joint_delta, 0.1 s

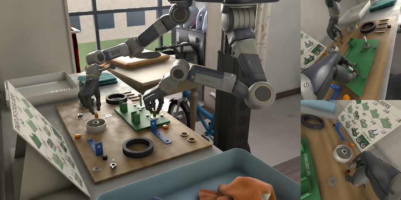R joints 30 57 -73 64 70 -54 -13, 595 -77 54, -11 13 -98, 77 64 0, 14, tips 15 26 124, 16 67 125, 6 43 74, -10 40 65, -21 39 59. L joints 75 33 -103 114 43 -65 1, 383 73 59, -9 -14 -99, -76 64 -2, 4, tips 15 -32 124, 16 -57 126, 7 -45 63, -10 -42 56, -22 -42 51. Torso joints 601. Base. Camera 876 1076 555, -40 -84 -37, -90 44 -3

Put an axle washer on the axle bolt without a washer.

R498499500498499502499499t500502500i500498500m500501500r500500501l500500501 L500500501501500499501496t502488497i502512496m500500500r500501501l501501501 B500500500
